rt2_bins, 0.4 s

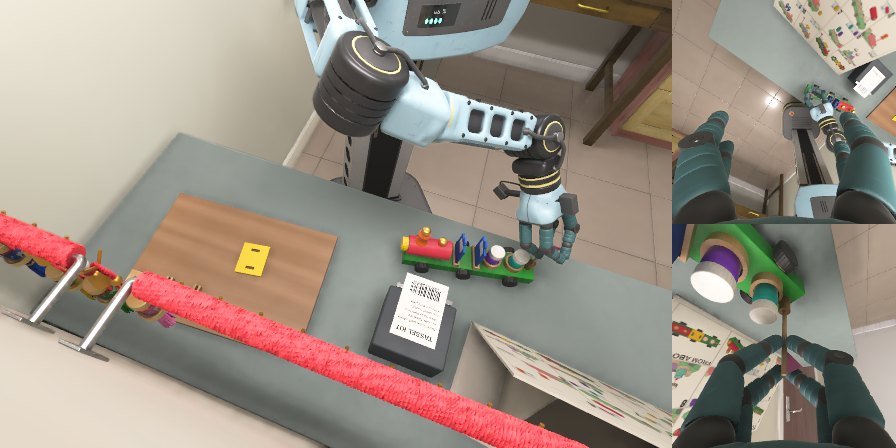R 507 88 885, 60 26 -76, -40 92 0, 1, tips 19 -8 131, 19 9 132, -19 7 131, -19 -6 131. L 539 207 1261, 0 0 -100, 0 -100 0, 112, tips 19 66 131, 19 -66 131, -19 -66 131, -19 66 131. Base. Camera 694 -369 1463, -49 14 -86, 23 97 3

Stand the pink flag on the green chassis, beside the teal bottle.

0 128 128 122 128 128 128 254 128 128 128 128 128 128 128 128 128 128 128 128 128 128 128 128 128 128 0 128 128 128 128 128 128 128 128 128 128 128 128 128 128 128
